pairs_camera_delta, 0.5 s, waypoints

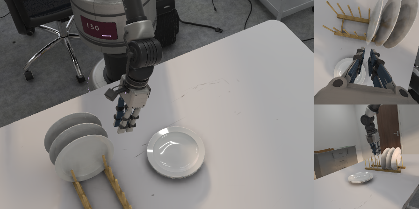R -99 57 1243, -25 74 62, -44 -66 61, 18. Camera 1227, -2 -58 -81

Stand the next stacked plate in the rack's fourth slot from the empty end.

position x=+92 y=-10 z=+151 rotation rx=-14.3 ry=+17.0 rz=-28.2 grip=-1
